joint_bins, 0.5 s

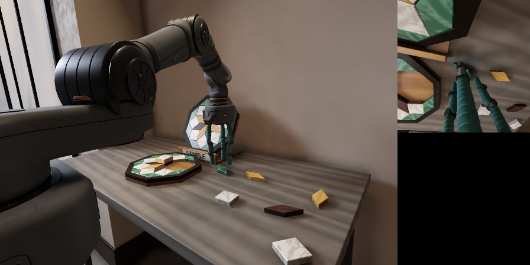R joints 4 -25 62 58 -19 70 -56, 676 161 48, 0 0 -100, 84 -54 0, 56. Torso joints 768. Base. Camera 70 -322 317, 70 68 -21, 69 -72 -6

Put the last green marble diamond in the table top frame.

130 126 131 131 130 121 131 111 128 128 128 128
